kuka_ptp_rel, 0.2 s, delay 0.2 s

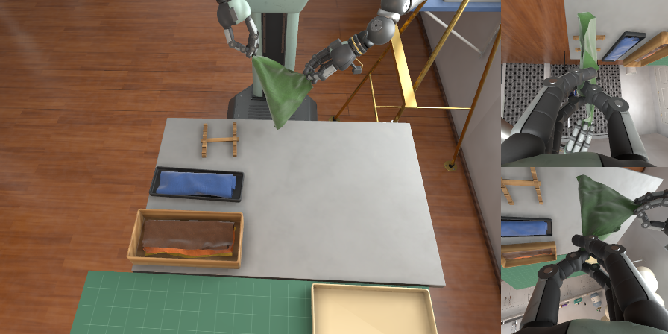R joints 141 28 -112 92 -60 35 62, 596 -56 1156, 32 37 -87, -30 91 27, 0, tips 0 -2 144, 23 -8 143, 0 11 150, -23 -5 143. L joints 106 58 -89 101 -54 37 -25, 573 134 1045, 12 -77 -63, 99 7 10, 0, tips 0 1 145, 23 7 143, 0 -14 150, -23 3 144. Torso joints 606. Base. Camera 1451 35 1870, -54 -7 -84, -7 100 -4

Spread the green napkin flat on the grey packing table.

R: PTP_REL {A1 0.88, A2 -0.26, A3 -1.64, A4 1.34, A5 1.88, A6 -0.21, A7 -5.39}
R: GRIP(0.1)
L: PTP_REL {A1 2.01, A2 -0.43, A3 -0.54, A4 -0.16, A5 -2.62, A6 -0.49, A7 -1.22}
L: GRIP(0.5)
